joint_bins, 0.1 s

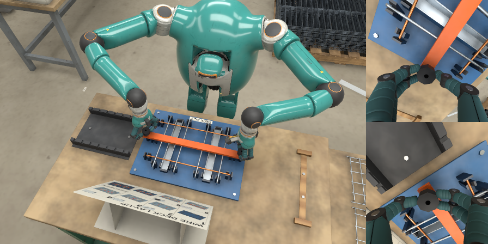R joints 90 66 -84 108 -88 76 91, 445 -212 64, 0 0 -100, -87 50 0, 30, tips 0 -24 129, 12 23 130, -12 23 130. L joints 75 61 -60 108 -95 92 -90, 444 202 79, 0 -1 -100, -88 -47 0, 28, tips 0 23 144, 12 -21 146, -12 -22 146. Torso joints 477. Base. Camera 1001 147 1045, -54 -18 -82, -26 96 -4

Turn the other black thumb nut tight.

128 127 129 127 128 129 169 30 128 128 128 128 128 128 128 128 128 129 128 127 128 128 128 87 25 128 128 128 128 128 128 128 127 128 128 128 128 128
